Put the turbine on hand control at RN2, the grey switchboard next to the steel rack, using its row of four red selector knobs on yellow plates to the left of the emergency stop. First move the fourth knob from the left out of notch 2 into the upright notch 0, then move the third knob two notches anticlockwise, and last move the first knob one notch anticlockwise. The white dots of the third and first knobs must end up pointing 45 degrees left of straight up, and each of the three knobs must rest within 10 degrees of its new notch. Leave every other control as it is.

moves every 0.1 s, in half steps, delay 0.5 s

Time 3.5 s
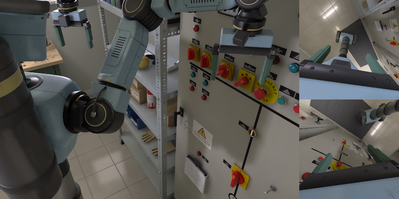C535 R558581383500600500403500526110e497544422 L431582457500600500597500474110e357543461

hold
R500502500 L500502500
R500510500e500510500 L500510500e500510500
R500520500e500520500 L500520500e500520500
R500528500e500530500 L500528500e500530500
R500536500e500536500 L500536500e500536500
R500546500e501542501 L500546500e499542501
R500552500e501546504 L500552500e498546504
R500548500e500544503 L500548500e500544503
R500544500e500542500 L500544500e500542500
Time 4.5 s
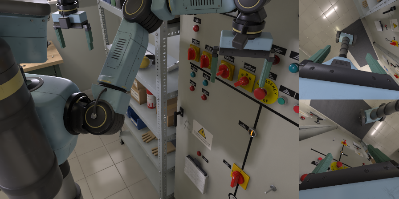C535 R558584383500600500403500526110e497548422 L431585457500600500597500474110e357547461

R500540500e500542500 L500540500e500542500
R500542500e500542500 L500540500e500542500
R500540500e499540499 L500538500e500540500
R500540500e500540500 L500542500e500540500
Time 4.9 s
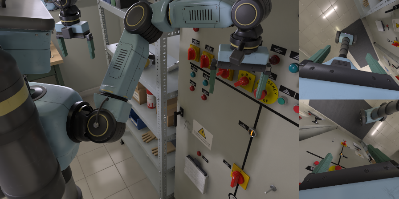C535 R558595383500600500403500526110e497557422 L431596457500600500597500474110e357557462

R500538500e500540500 L500540500e500540500
R500538500e500540500 L500538500e500540500
R500542500e500540500 L500540500e500540500
R500542500e500540500 L500542500e500540500
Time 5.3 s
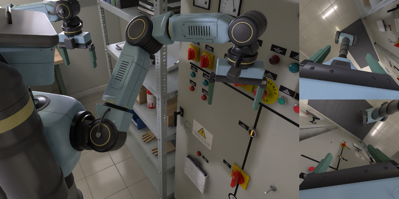C535 R558604383500600500403500526110e497566422 L431605457500600500597500474110e357566462

R500538500e500540500 L500540500e500540500
R500536500e499540499 L500536500e500540497
R500542500e500542500 L500542500e500542500
R500542500e500542500 L500542500e500542500
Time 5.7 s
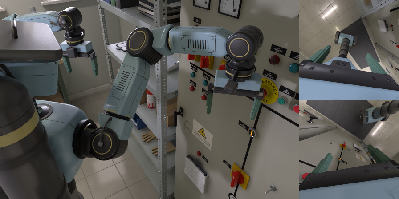C535 R558612383500600500403500526110e497575422 L431613457500600500597500474110e357574462

R500540500e500542500 L500540500e500542500
R500542500e500542500 L500540500e500542500
R500544500e500542500 L500544500e500542500
R500542500e500542500 L500544500e500542500
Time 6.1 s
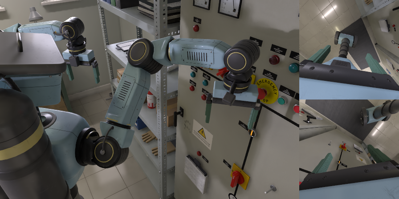C535 R558621383500600500403500526110e497584422 L431622457500600500597500474110e357583462

R500540500e500542500 L500540500e500542500
R500540500e500542500 L500540500e500542500
R500540500e500540500 L500540500e500540500
R500534500e499538499 L500534500e500538497
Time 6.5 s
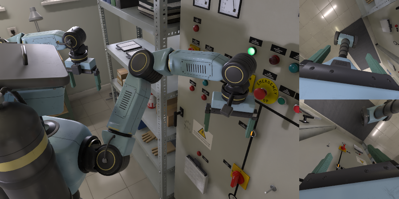C535 R558630383500600500403500526110e497593422 L431631457500600500597500474110e357592462

R500526500e499534496 L500524500e502534496
R500516500e499522496 L500516500e502522496
hold
L500502500
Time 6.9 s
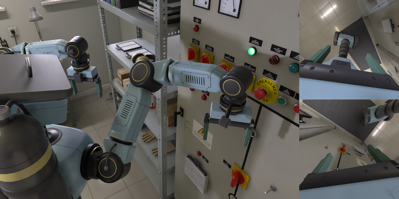C535 R558639383500600500403500526110e497602422 L431640457500600500597500474110e357601462

hold
hold
hold
R514498504499506484460
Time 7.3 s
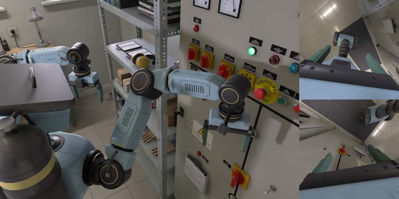C535 R558644383500600500403500526110e497607421 L431645457500600500597500474110e357606461

R529494509498512464460
R545490511494516446460
R556484511491518433469
R565480509487514426500
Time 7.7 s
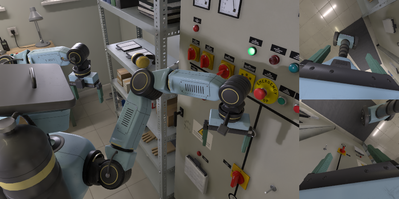C535 R558644383500600500403500526110e497606422 L431645457500600500597500474110e357606461

R565476506481510425500
R565472503474508426500
R565468500470504428500e469556549
R557468500469500436500
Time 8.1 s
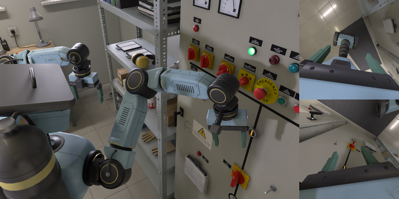C535 R567642385535593495413535535057e490610430 L431645457500600500597500474110e357606461

R541466501469496445500
R522470507468494453500
R506472513469490460500
R491466529466482466500
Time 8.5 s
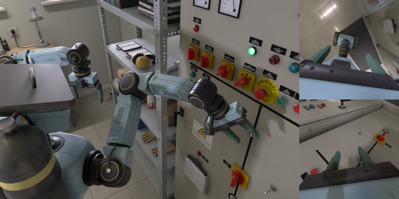C535 R581636386578559479447580529055e482622442 L431645457500600500597500474110e357606461

R479458543463472468500
R470452559456462469500
R468452569452452471500
R468454572449446476500
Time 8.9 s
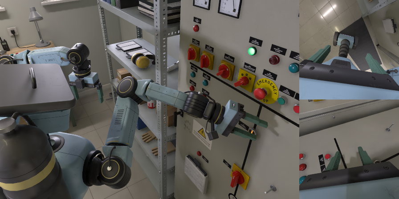C535 R587629387594522474479598507055e479632448 L431645457500600500597500474110e357606461

R469458571447446483500
R468462569448448490500
R467466565451452496500
R472474552459460499500
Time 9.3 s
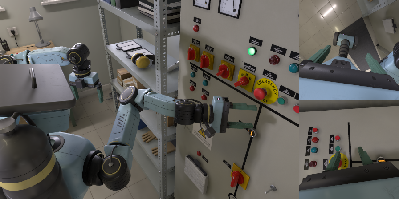C535 R581620399600495498504596474055e481647454 L431645457500600500597500474110e357606461

R478482536469472501500
R488490519483486502500
hold
hold
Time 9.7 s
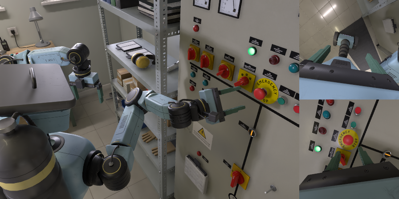C535 R573612414593493537528579445055e486644452 L431645457500600500597500474110e357606461

hold
hold
hold
R517500519500498500500
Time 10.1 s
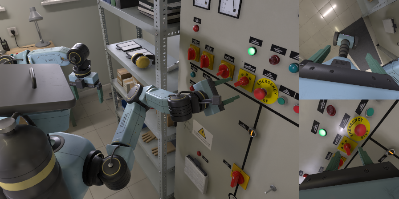C535 R570609419587500549535570438055e488639450 L431645457500600500597500474110e357606461

R535500539500496500500
R543502545
R539500537500498500500
R533498527
R526500517
hold
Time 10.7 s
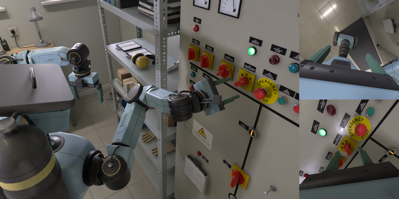C535 R573609421587500550535571439055e488641450 L431645457500600500597500474110e357606461

R504500502
hold
R500500500
R500500500500500500460
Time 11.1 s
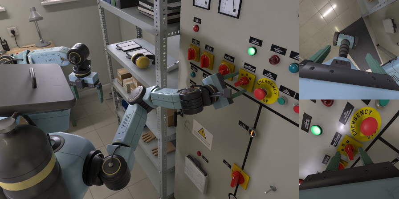C535 R581609428586500551536571439055e490643450 L431645457500600500597500474110e357606461

R499500499499500501460
R497500497499500501460
R499498499500500500469
R499498499496500498500
R499498499478500488500
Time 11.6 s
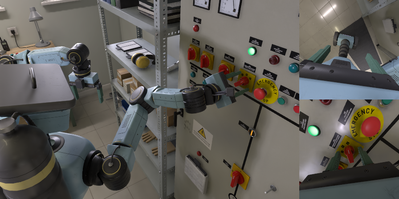C535 R582609429586500551536571439052e491643450 L431645457500600500597500474110e357606461

R499498499459500475500
R499496499440500463500
R499496499427498455500
R499496499433498458500
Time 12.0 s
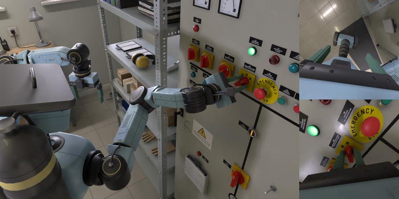C535 R582609429586501551536570439029e491643450 L431645457500600500597500474110e357606461

R499496499446498468500e524524494
R499496499471498480500
R499496499490498492500
hold
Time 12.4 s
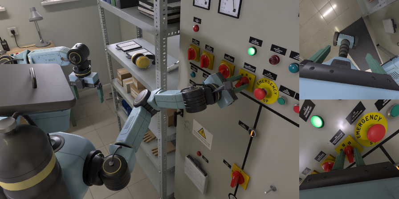C535 R582609429586502551547537420029e498651450 L431645457500600500597500474110e357606461

hold
R497496500501498499526
R493496498503498500500
R478500493512498508500
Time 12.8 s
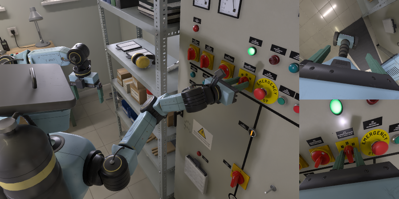C535 R582610429586502551551500414029e502655449 L431645457500600500597500474110e357606461

R459502491523500514500
R449502500529500517500
R447500513530500519500
R453500529530500519500
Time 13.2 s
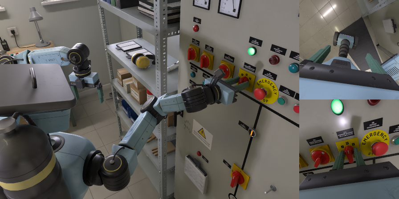C535 R581609429586501551551500414044e501654449 L431645457500600500597500474110e357606461

R460500539530500519500
R469500547530500519500
R476500548529500517500
R490500549529500517500
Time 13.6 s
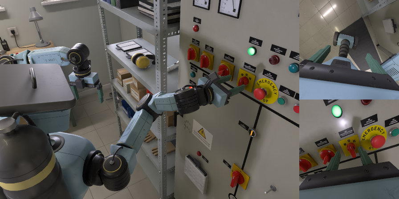C535 R573609428586501551550520416055e492651452 L431645457500600500597500474110e357606461

R502500547530500519500e471514507
R512500537530500519500e496518504
R517500525528500516500
R512500511517500509500
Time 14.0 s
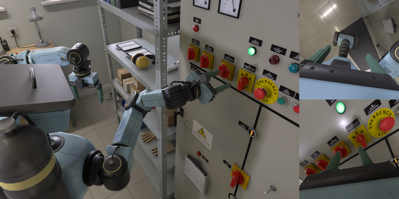C535 R565609436586501552546545423055e479652455 L431645457500600500597500474110e357606461

hold
hold
R500500500500500500500
R501502501500500500460
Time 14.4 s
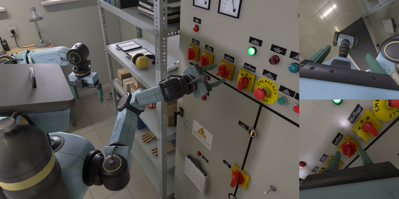C535 R565609445586501552538566435055e476655456 L431645457500600500597500474110e357606461

R503502503501500499460
R506502503503502497460
R504502502501502499462
R501500501496500498500
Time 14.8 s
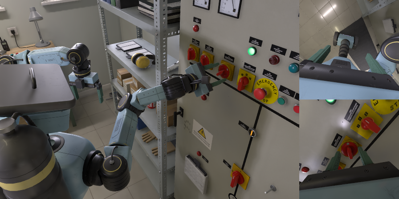C535 R566609446586501552536570439055e475654456 L431645457500600500597500474110e357606461

R500500500478500488500
R500500500455500474500
R500498500433500461500
R500498500419502452500
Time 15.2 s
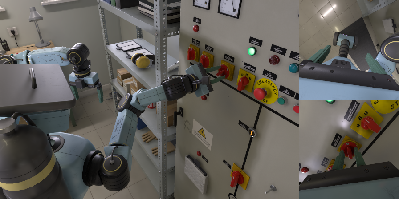C535 R567609447586500551536571439016e475656456 L431645457500600500597500474110e357606461

R500498500413502449500
R500498500413502449500
R500496500413502449500
R500496500413502449500
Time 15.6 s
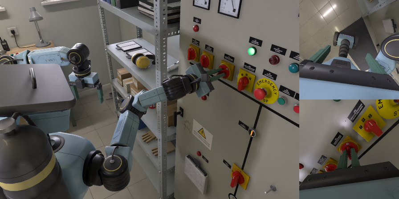C535 R567609447586500551544550426012e481661456 L431645457500600500597500474110e357606461

R500496500427502455500e536524483
R499496501445502466500e507508496
R499496501471502480500
hold
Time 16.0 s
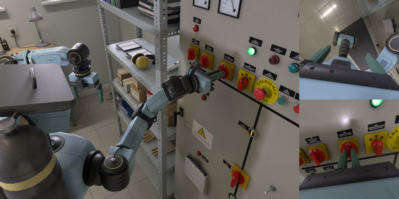C535 R567610447586500551550480416012e495670452 L431645457500600500597500474110e357606461

hold
R499496501501500499540
R494496500503500500540
R482498500512500505540
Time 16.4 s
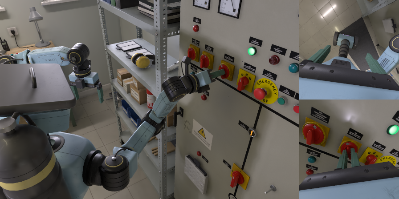C535 R567610446586501551537430439012e500673450 L431645457500600500597500474110e357606461

R463498504524500511540
R439496522526500514540
R416496544528498516540
R483492502499500499500
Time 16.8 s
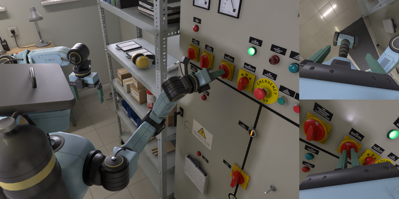C535 R567610446586500551536429440012e500673450 L431645457500600500597500474110e357606461

R525494477488504492475
hold
R510506496
hold
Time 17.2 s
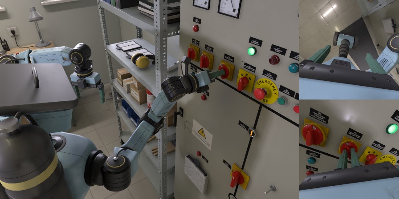C535 R565610448587500549540442429028e491673454 L433645456499600500597501474110e357606461

R493498504
R504504499500500500540
R495502491500500500540
R478500488501500501540
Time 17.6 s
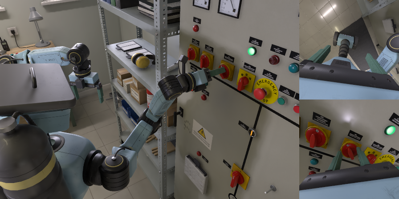C535 R566609446587499549538439430031e496673452 L432645456499600500597501474110e357606461

R467498490507498505526
R462500499517498509500
R455500527525498515500
R447500558529498517500
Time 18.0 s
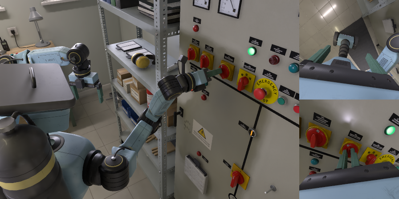C535 R565609447587499549538439430022e496673452 L431645457500600500597500474110e357606461

R442500582529498517500
R442498590529498517500e423526510
R444496596530498516500e460536501
R448498598532498517500e486536496
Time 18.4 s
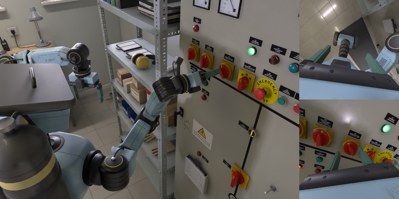C535 R557609446587499549542447426055e488672454 L431645457500600500597500474110e357606461

R460500596530498519500e502528496
R470498592528498516500e500514497
R492498575522498512500e494504500
R514500560515498508500e503498500
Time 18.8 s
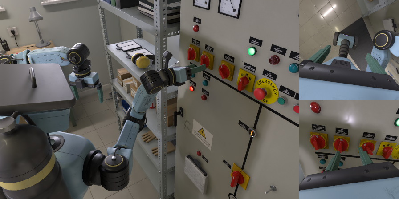C535 R545608463586500550548470418055e475677456 L431645457500600500597500474110e357606461

R519500536508498503500e506496500
R512500513e503498500
hold
hold
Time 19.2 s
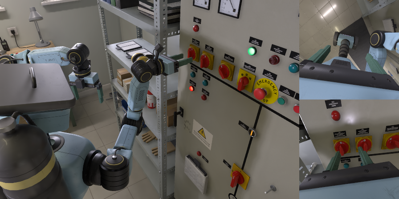C535 R537608483586500551551494414055e474681456 L431645457500600500597500474110e357606461

R506504497500498503460
R513508496501498504460
R510504496500498503460
R504502499496498498466
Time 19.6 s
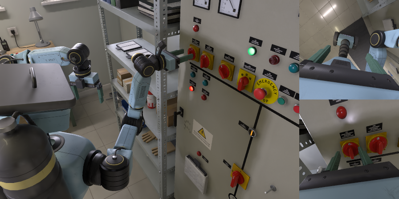C535 R540608490586499551551500414055e475680456 L431645457500600500597500474110e357606461

R500500500479500486500
R501500499459500475500
R501500499437500463500
R501500499427500455500
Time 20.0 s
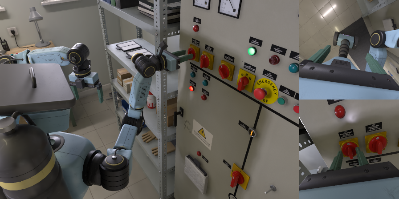C535 R542609489585501552552501415026e475680456 L431645457500600500597500474110e357606461

R501500499433500458500
R501500499448500466500e543508488
R501500499470502479500
hold
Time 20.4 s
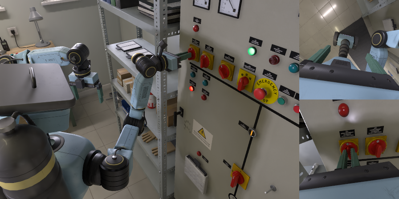C535 R542609489585501553552477417012e480681455 L431645457500600500597500474110e357606461

hold
R501500499500500500540
R501500499500500500540
R501498499500502500535
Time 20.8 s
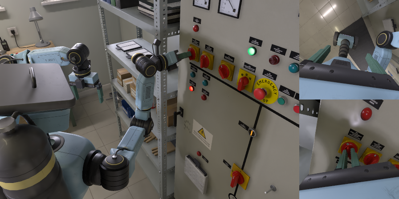C535 R541609489585501553539431439012e488682453 L431645457500600500597500474110e357606461

hold
hold
hold
R496500498
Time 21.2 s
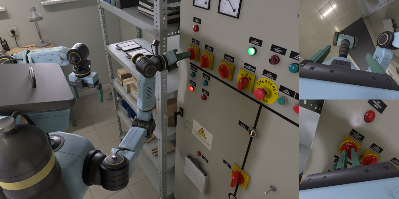C535 R542609489585501553539430440028e488682453 L431645457500600500597500474110e357606461

R478500488
R455500474
R437500463
R430502458
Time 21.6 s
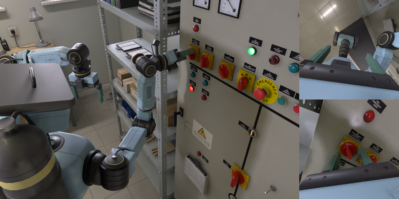C535 R542609489585501552538430440055e488682453 L431645457500600500597500474110e357606461

R437502463
R449500471
R473500482
hold
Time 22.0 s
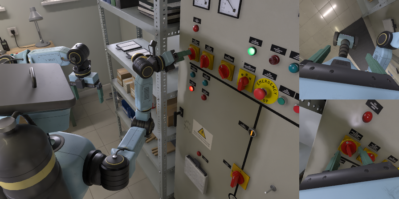C535 R535609485585501552538430440055e484683454 L431645457500600500597500474110e357606461

R500500500500500500500
hold
hold
hold
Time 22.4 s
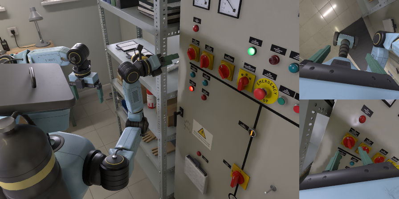C535 R523609478585501552538430440055e479683455 L431645457500600500597500474110e357606461

hold
hold
hold
hold
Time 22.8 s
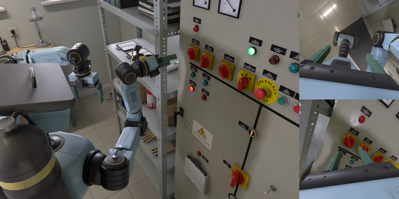C535 R522609477585501552538430440055e479683455 L431645457500600500597500474110e357606461

hold
hold
hold
hold
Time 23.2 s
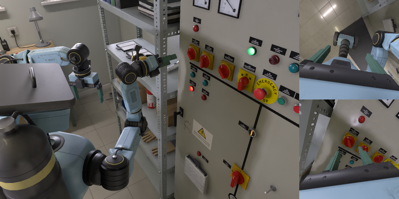C535 R522609477585501552538430440055e479683455 L431645457500600500597500474110e357606461

hold
hold
hold
hold
